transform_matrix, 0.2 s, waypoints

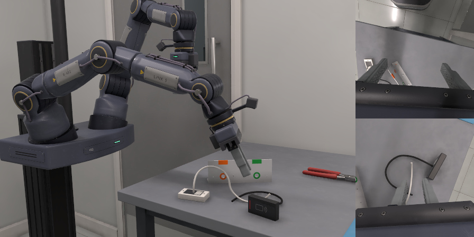R 774 -153 893, 41 12 -90, 31 -95 2, 30. L 480 70 1073, 0 0 -100, 0 100 0, 110. Camera 1070 -971 1158, -51 85 -15, 86 51 -3
right matrix: 0.854 0.315 0.415 0.774 0.293 -0.949 0.117 -0.153 0.430 0.022 -0.902 0.893; gripper: 0.030
left matrix: -1.000 0.000 -0.001 0.480 0.000 1.000 0.001 0.070 0.001 0.001 -1.000 1.073; gripper: 0.110

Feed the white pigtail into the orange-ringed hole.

right matrix: 0.861 0.222 0.459 0.801 0.197 -0.975 0.102 -0.138 0.470 0.002 -0.883 0.866
left matrix: -1.000 0.000 -0.001 0.480 0.000 1.000 0.001 0.071 0.001 0.001 -1.000 1.073
